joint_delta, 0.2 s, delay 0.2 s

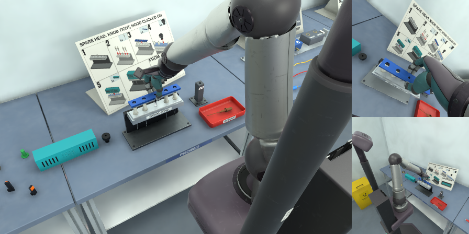R joints -42 15 -36 120 19 12 -8, 501 81 1039, -1 1 -100, 100 2 -1, 25, tips 14 27 124, 24 67 125, 6 68 125, -10 43 56, -22 42 51. Torso joints 727. Base. Camera -160 380 1657, 61 -35 -71, -49 -87 1

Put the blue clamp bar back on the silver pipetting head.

R559503557506536487459485t501514497i499493498m500493498r500500500l500500500
